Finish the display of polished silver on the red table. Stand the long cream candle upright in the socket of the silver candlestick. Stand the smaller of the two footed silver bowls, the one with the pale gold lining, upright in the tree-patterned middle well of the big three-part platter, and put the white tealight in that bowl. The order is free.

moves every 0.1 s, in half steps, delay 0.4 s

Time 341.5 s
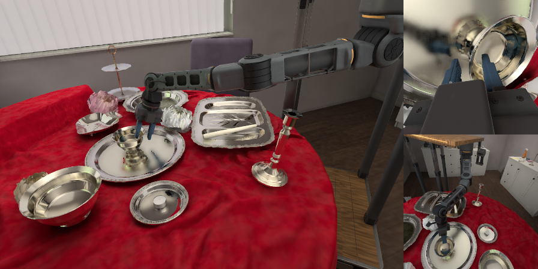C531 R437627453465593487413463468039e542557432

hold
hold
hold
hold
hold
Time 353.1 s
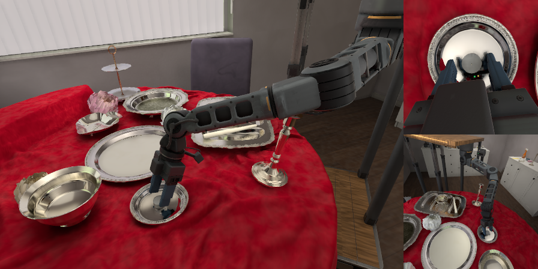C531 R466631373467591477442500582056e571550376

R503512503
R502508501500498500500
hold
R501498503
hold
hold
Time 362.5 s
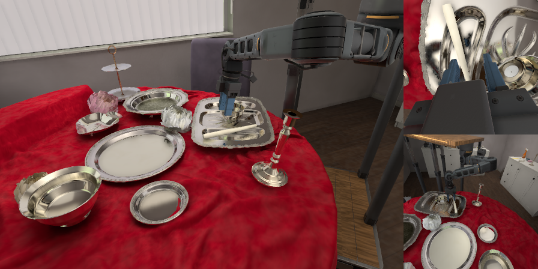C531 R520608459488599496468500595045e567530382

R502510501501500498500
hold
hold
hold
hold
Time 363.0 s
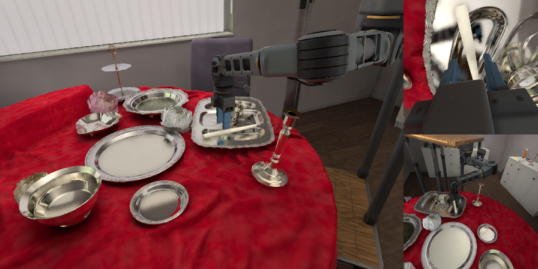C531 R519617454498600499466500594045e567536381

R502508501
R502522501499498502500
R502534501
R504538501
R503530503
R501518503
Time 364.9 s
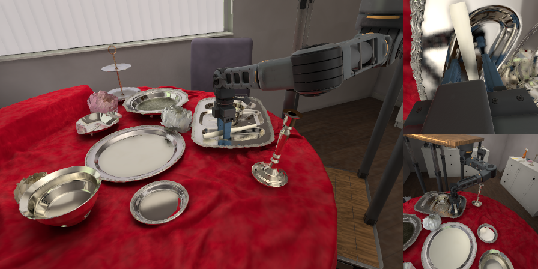C531 R519628454497600499465500594031e566542381

hold
R501496503
hold
R502488501
R502478501
R504460501501500498500
R505434498503498497500
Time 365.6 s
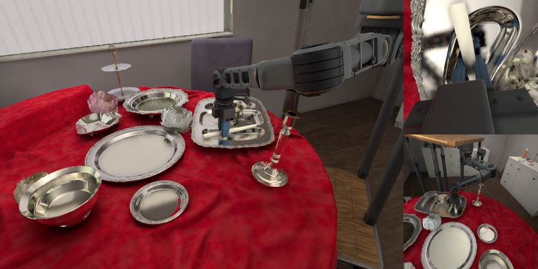C531 R519627454497600499465500594018e566542381

R513414488508494495500
R525404479516490491500
R534410472524488485500
R538424467528486482500
R538436465530486483500
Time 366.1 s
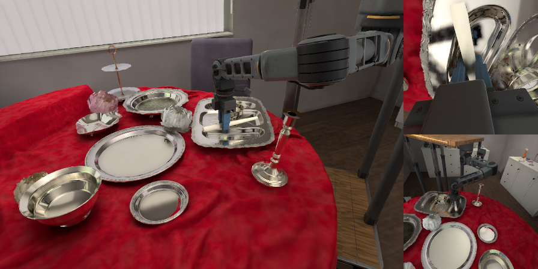C531 R520614453499600502463498593018e569535378

R537442462530486483500
R536448464530484483500
R536452464528484481500
R537454462528486481500
R536452464530486483500
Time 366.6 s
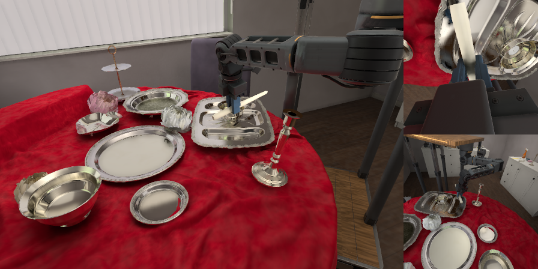C531 R529595445511596526451483586018e583533366

R536452464530484483500
R536452464530484483500
R535450464530486483500
R535450464530486483500
R535450464530486481500
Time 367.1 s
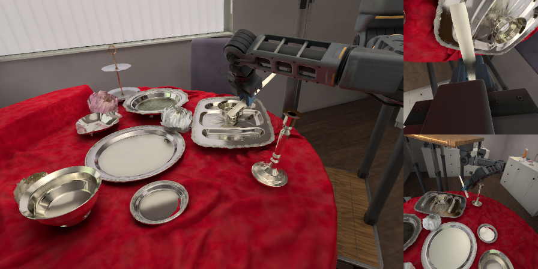C531 R539582434520582553435470570018e601540355

R533450463528486482500
R533450463528484482500
R533450463530484483500e557518491
R531450462530486483500
R531448460530486483500
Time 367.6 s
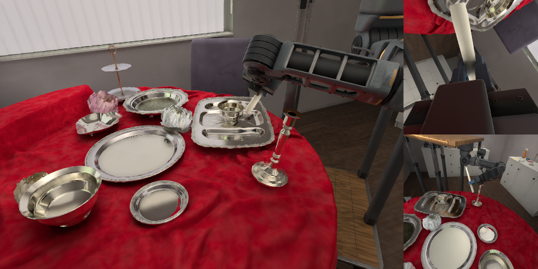C531 R548569424522560577421465550018e618548350

R531452460530486483500
R531456460530486483500
R529462462530486483500
R526470463528486482500e552524504
R522482468524488485500e549522505
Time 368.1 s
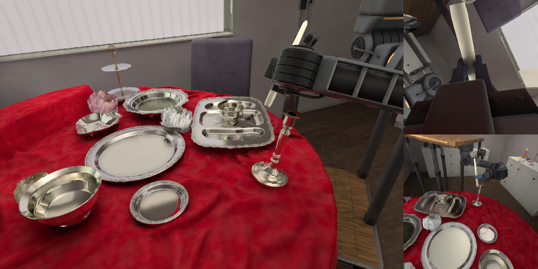C531 R558555411516530594409468526018e636556347

R518492473521490489500
R515502478519492490500
R511506483513492492500
R507508488508494495500
R505506493506498496500
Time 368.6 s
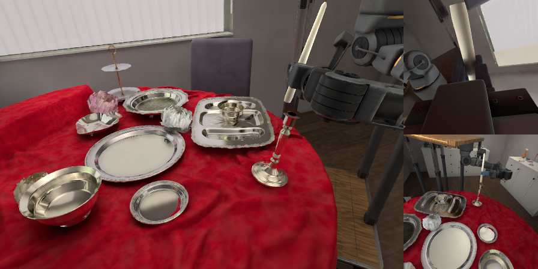C531 R565549401506504600403478507018e649563348

R503502499503498497500
hold
R499498502500500500500
hold
hold
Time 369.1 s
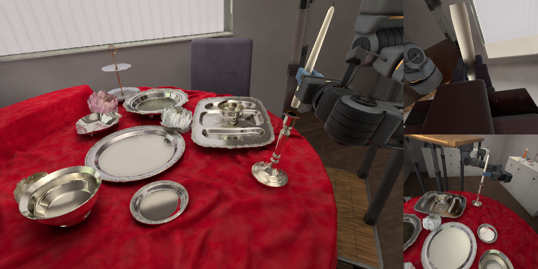C531 R566551397502495600401483501018e653568350

hold
hold
R499496504
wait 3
R501500503
R501502503
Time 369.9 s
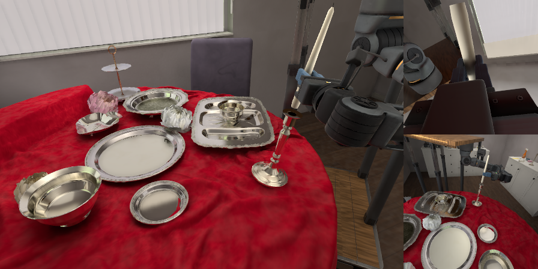C531 R566551397502495600401483501018e654568350

R499506504
R499508504
R499508502
R501506503
R501506504
R499508504e500500500
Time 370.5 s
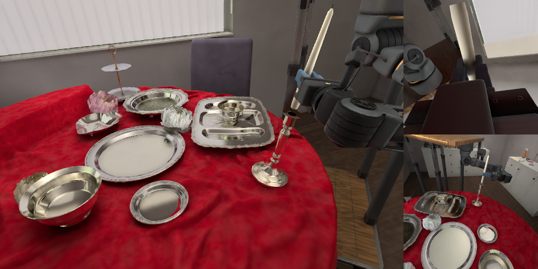C531 R566552398502495600401483501018e653569350

R499508504
R499508502
R499508502
R497508503
R497506503
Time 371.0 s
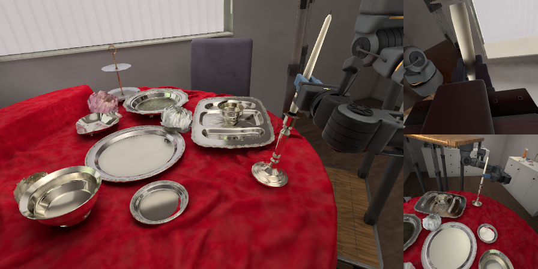C531 R566555398502495600401483501018e654570350

R499506504
R499508504
R499508502
R499508502
R499508504
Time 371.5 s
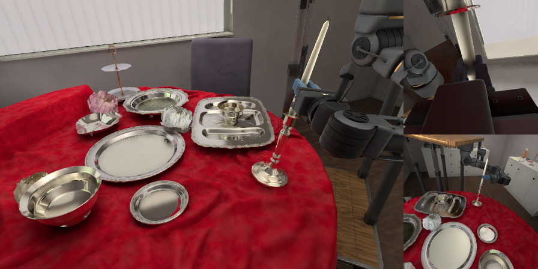C531 R565558398502494600401483501018e653572351

R499506504
R499506504
R499508504
R499508502
R497508501
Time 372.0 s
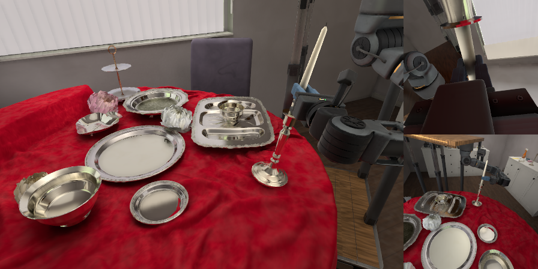C531 R565561398502495600401483501018e653573351

R497508503e498498499
R499506504
R501496503
hold
hold
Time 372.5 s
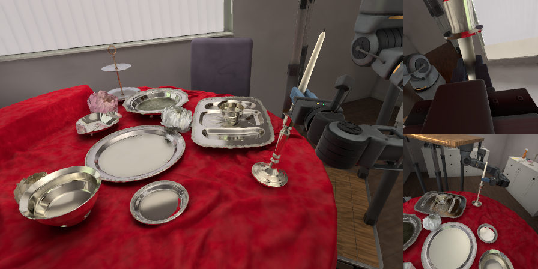C531 R565564398502494600401483501018e653575352

R499498502
hold
hold
R501498503500500500528
hold
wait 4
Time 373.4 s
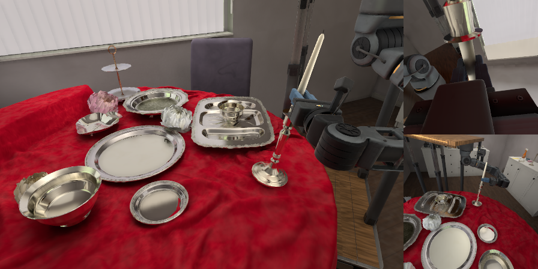C531 R565564398502494600401483501018e653575352

R499496502
hold
hold
R499498496
R500498483
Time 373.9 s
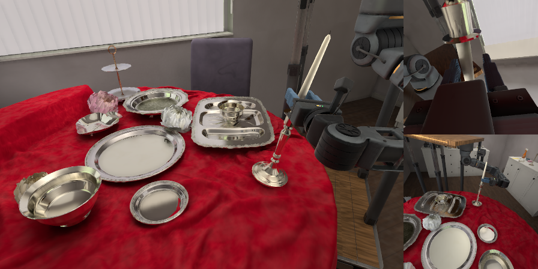C531 R564564398502494600401483501046e653575352

R500498464
R500500442
R499502427
R499502421e475484493
R499500425e475482493
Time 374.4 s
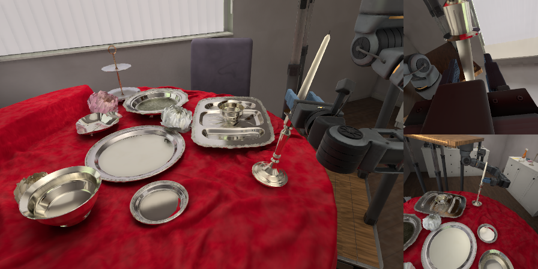C531 R564564394502494600401483501046e652574351

R499500434e474484495
R499498451
R499498472
R500498487
R501498496
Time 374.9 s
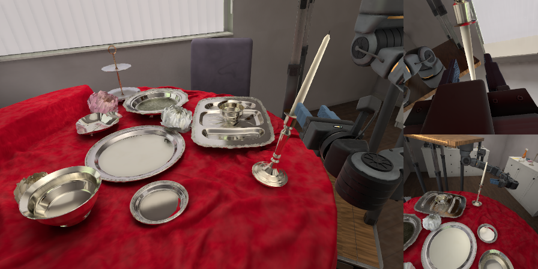C531 R564566373501494600401483500046e646571350

hold
hold
hold
hold
hold
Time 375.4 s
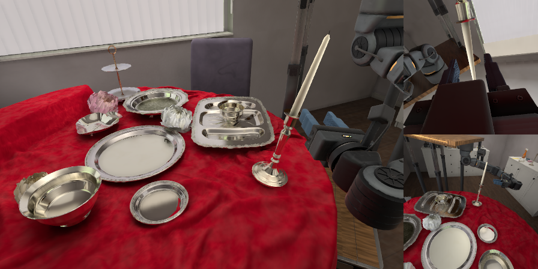C531 R564566368502494600401483501046e644570350

hold
hold
hold
hold
hold
